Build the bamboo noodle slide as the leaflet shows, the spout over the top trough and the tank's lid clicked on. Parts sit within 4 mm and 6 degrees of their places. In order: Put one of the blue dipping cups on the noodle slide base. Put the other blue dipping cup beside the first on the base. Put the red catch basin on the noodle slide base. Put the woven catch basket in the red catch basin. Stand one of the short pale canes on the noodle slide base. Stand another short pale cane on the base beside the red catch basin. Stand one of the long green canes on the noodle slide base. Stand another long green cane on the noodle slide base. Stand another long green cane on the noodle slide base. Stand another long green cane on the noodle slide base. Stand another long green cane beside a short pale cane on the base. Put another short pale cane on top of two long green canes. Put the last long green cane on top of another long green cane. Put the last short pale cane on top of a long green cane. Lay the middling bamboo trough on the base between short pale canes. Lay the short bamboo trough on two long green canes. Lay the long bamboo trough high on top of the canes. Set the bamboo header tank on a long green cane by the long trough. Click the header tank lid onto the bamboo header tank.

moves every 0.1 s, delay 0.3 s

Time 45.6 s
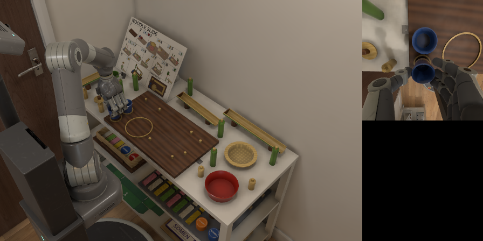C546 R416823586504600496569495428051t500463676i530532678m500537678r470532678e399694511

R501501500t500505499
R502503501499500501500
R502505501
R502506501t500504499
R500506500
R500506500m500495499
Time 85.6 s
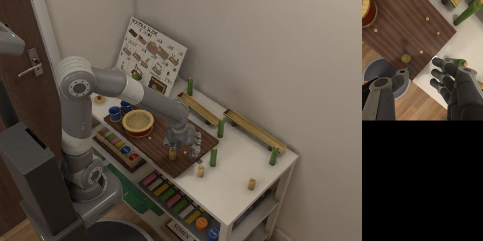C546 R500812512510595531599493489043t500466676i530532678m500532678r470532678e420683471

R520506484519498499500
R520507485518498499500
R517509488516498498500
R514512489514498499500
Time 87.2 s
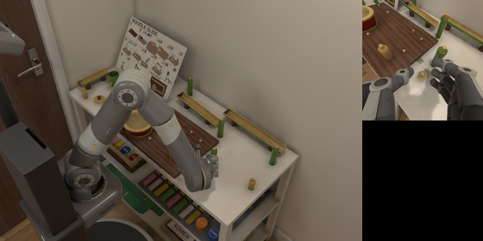C546 R516826500510567574599494491043t500466676i530532678m500532678r470532678e460698473

R500506500
hold
hold
hold
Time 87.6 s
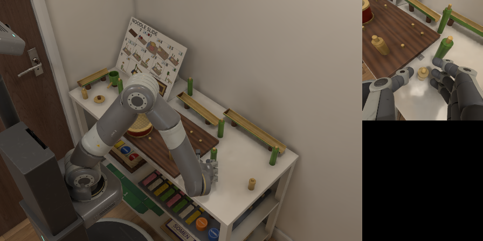C546 R515832500510566574599494491043t500466676i530532678m500532678r470532678e464701473

Rt500505499i500496500m500496500r500496500
Rt500511499i500489500m500488500r500489500
Rt500506498i500497499m500497499r500498499
Rt500502500i500498500m500498500r500498500
Rt500504500i500496500m500495500r500496500
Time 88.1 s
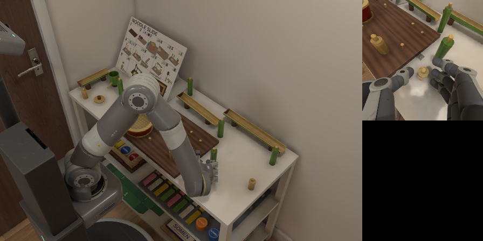C546 R515832500510567574599494491042t500467676i530531678m500532678r470531678e464701473

Rt500503501i500496501m500496501r500497501
Ri500495500m500495500r500496500
Rt500503499i500499499m500498499r500499499
Rt500509496i500496498m500495497r500496498
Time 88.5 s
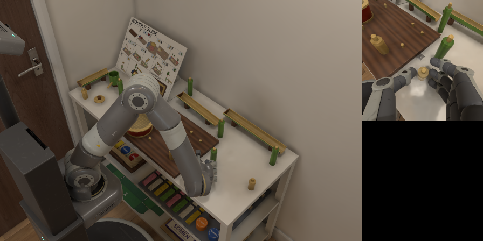C546 R515832500510567574599494491027t500474675i530524678m500524678r470524678e464701473

Rt500513495i500495498m500493497r500495498
Rt500511496
R500495500t500510497i500496499m500489497r500496499
R500490500m500487497r500497500
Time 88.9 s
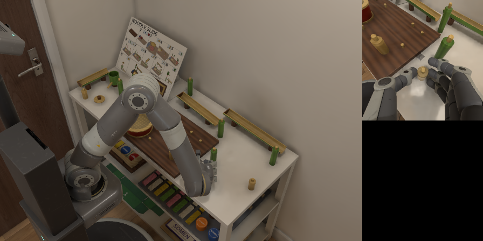C546 R515832500510567574599494491024t500476675i530521677m500524678r470522677e464701473

R500484500t500507498
R500480500t500506498
R500481500t500505499m500489497
R500485500t500504499r500501500
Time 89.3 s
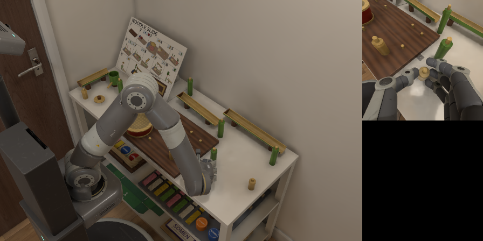C546 R515830500510567574599494491022t500480674i530516676m500526678r470517676e463700473

R500492500t500503500i500501501m500490498r500502501
Rm500491498
R500500500t500503499
Rt500503499i500501501
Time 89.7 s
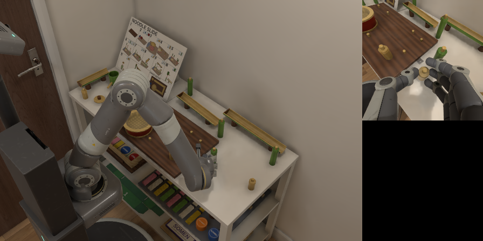C546 R516822500510567574599494491023t500479675i530516676m500525679r470516676e456695472

R500498500t500502500i500502501m500493498r500502501
R499488501t500501500
R497477502500499500500m500494498
R490473508500497500500t500501499i500501500r500502500
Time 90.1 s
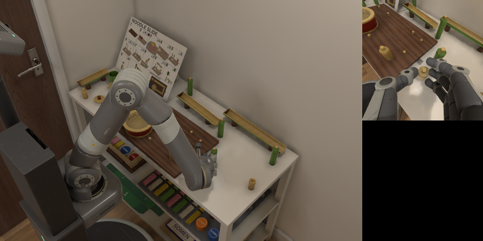C546 R515822500510567574599494491023t500478675i530517677m500524679r470518677e456695472

R482474516500495500500i500501500
R472479524500492500500m500496499
R464485530500490500500t500503499m500495499
R461491533500489500500t500506499i500499500m500494499r500498500
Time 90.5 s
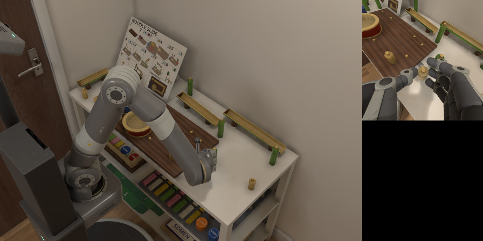C546 R513814501509567574600494493024t500476676i530518678m500524679r470519678e448691471

R460494533501489500500t500507498i500498499m500493498
R460496533501489501500
R460497534500489501500t500504499i500499500m500493498
R460499534500489500500t500503499i500501500m500494498
